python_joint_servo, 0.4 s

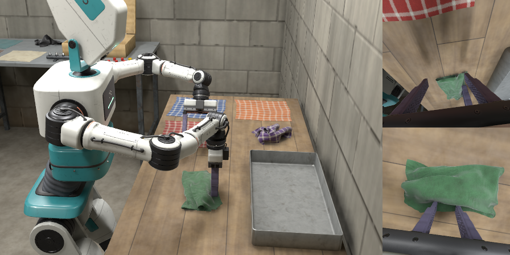R joints 81 17 -89 80 82 -87 66, 504 -55 18, 0 0 -100, 5 100 0, 50. L joints 79 60 -82 101 114 -70 -60, 447 172 90, -6 -57 -82, 100 -9 0, 99. Torso joints 334. Base. Camera 432 -1441 876, -1 91 -41, 100 1 0
right.servo_j([1.420, 0.294, -1.546, 1.389, 1.431, -1.527, 1.150])
right.gripper.move(0.050)
left.servo_j([1.377, 1.042, -1.431, 1.757, 1.989, -1.228, -1.046])
left.gripper.move(0.099)
torso.move(0.334)
base.move(0.000, 0.000, 0.000)

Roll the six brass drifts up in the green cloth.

right.servo_j([1.408, 0.294, -1.551, 1.390, 1.419, -1.516, 1.152])
left.servo_j([1.377, 1.041, -1.431, 1.756, 1.990, -1.229, -1.046])
